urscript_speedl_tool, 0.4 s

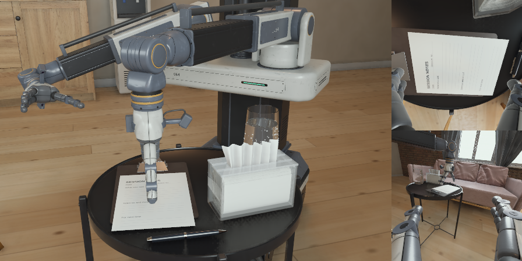R -389 311 1018, 55 7 -83, -81 -18 -56, 126, tips 0 -75 146, 12 74 147, -12 74 147. L -89 365 694, 1 100 -2, 12 -2 -99, 126, tips 0 97 130, 12 -96 133, -12 -96 133. Camera 925, 0 36 93, 100 0 0

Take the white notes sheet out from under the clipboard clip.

speedl(in_tool([0.000, 0.000, 0.000, 0.00, 0.00, 0.00]), a=5) # right
rq_move(0) # right
set_thumb([0.000, 0.000, 0.000]) # right
set_index([0.000, 0.000, 0.000]) # right
set_middle([0.000, 0.000, 0.000]) # right
speedl(in_tool([0.000, 0.001, 0.033, 0.04, -0.05, 0.02]), a=5) # left
rq_move(0) # left
set_thumb([0.000, -0.010, 0.008]) # left
set_index([0.000, 0.007, 0.007]) # left
set_middle([0.000, 0.005, 0.003]) # left
